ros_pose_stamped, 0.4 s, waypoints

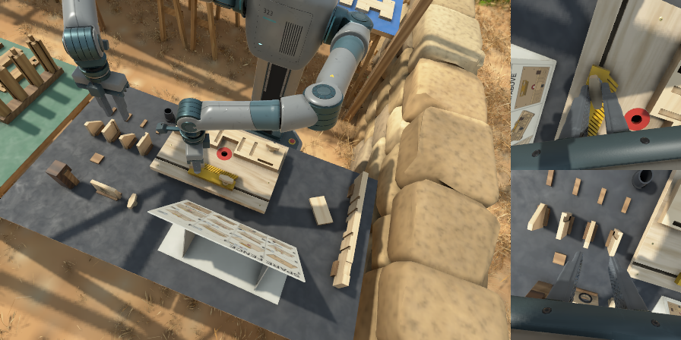R 623 -379 1000, -1 0 -100, -18 98 0, 42. L 645 -94 912, 0 0 -100, -88 -47 0, 19. Base. Camera 1047 154 1748, -48 -6 -87, -34 93 13
right_pose: {position: {x: 0.6227, y: -0.3789, z: 1.0003}, orientation: {x: 0.090, y: -0.996, z: 0.000, w: 0.003}}
right_gripper: {position: 0.0418}
left_pose: {position: {x: 0.6452, y: -0.0936, z: 0.9117}, orientation: {x: -0.858, y: 0.514, z: 0.001, w: 0.002}}
left_gripper: {position: 0.0190}
base: {forward: 0.0000, left: 0.0000, turn_left: 0.000}

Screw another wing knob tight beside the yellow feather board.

right_pose: {position: {x: 0.6227, y: -0.3789, z: 1.0003}, orientation: {x: 0.090, y: -0.996, z: 0.001, w: 0.003}}
left_pose: {position: {x: 0.6458, y: -0.0933, z: 0.8976}, orientation: {x: -0.858, y: 0.514, z: 0.000, w: 0.002}}
left_gripper: {position: 0.0000}
